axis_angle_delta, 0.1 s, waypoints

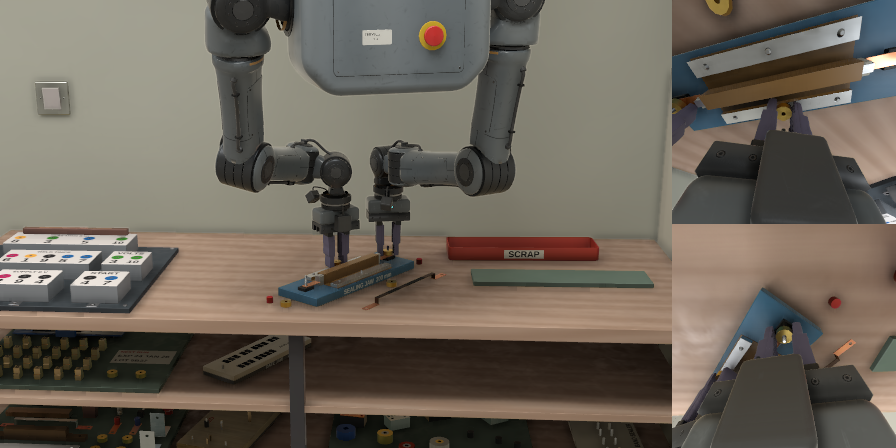R 441 -140 45, 0 0 -100, -14 -99 0, 25. L 389 -4 44, -1 0 -100, -21 98 0, 22. Base. Camera -1661 488 713, 94 -23 -27, -24 -97 -1

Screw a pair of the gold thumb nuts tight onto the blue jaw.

right position: 0.0 0.1 0.0; rotation: 0.00 0.00 1.00 17.8; gripper: 3.2
left position: 0.2 0.2 0.1; rotation: 0.00 -0.02 1.00 17.7; gripper: 2.7
base: 0.0 0.0 0.0
